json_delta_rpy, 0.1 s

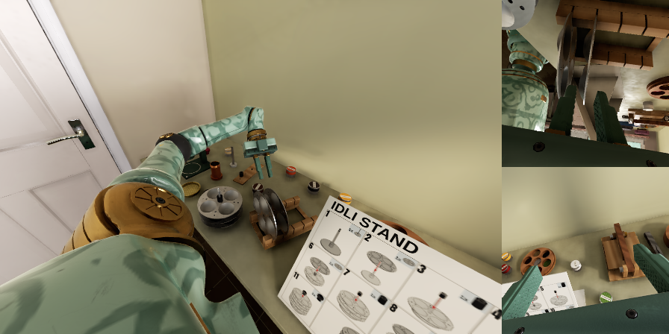R 440 -296 454, 85 19 -50, 22 -98 1, 110. L 416 441 191, -16 -67 -73, 96 -27 2, 23. Base. Head 59 34. Camera 135 76 537, 43 70 -56, 85 -52 0

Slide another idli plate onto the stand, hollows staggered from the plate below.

{"left": {"position": {"x": -1.9, "y": -3.4, "z": -0.1}, "rotation": {"roll": -0.9, "pitch": 0.5, "yaw": 2.4}}}
